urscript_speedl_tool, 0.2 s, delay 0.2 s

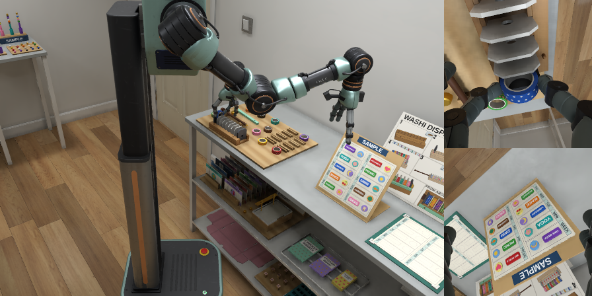R 426 637 1125, 0 100 0, -5 0 100, 126, tips 0 -75 146, 12 74 147, -12 74 147. L 30 851 1607, -24 96 18, -89 -14 -44, 59, tips 0 29 149, 12 -71 147, -12 -23 150. Base. Camera 943, 2 55 84, 100 -4 0

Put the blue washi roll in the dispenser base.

speedl(in_tool([0.002, 0.001, -0.001, 0.00, 0.00, 0.00]), a=5) # right
rq_move(0) # right
set_thumb([0.000, 0.000, 0.000]) # right
set_index([0.000, 0.000, 0.000]) # right
set_middle([0.000, 0.000, 0.000]) # right
speedl(in_tool([0.018, -0.009, 0.047, -0.01, -0.03, -0.01]), a=5) # left
rq_move(166) # left
set_thumb([0.000, 0.000, 0.000]) # left
set_index([0.000, 0.000, 0.000]) # left
set_middle([0.000, 0.000, 0.000]) # left
set_base([0.000, 0.000, 0.00])
